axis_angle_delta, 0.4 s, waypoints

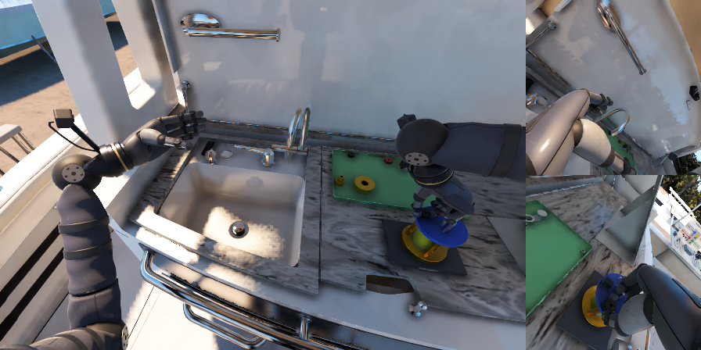R 470 -306 118, 0 0 -100, 1 -100 0, 7, tips 15 31 124, 15 62 125, 7 45 63, -10 43 56, -22 42 51. L 520 204 256, 14 -99 7, -99 -13 7, 96, tips 15 12 123, 21 -106 124, 4 -106 125, -13 -107 122, -28 -104 102. Base. Camera 131 11 542, 69 8 -72, 12 -99 0

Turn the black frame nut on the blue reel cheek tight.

right position: -0.1 0.0 0.0; rotation: -0.02 0.03 -1.00 10.4; gripper: 1.0; thumb: 0.0 -0.2 0.0; index: 0.0 0.2 0.0; middle: 0.0 0.0 0.1; ring: 0.0 0.0 0.0; little: 0.0 0.0 0.0
left position: -0.1 0.0 0.0
base: 0.0 0.0 0.0
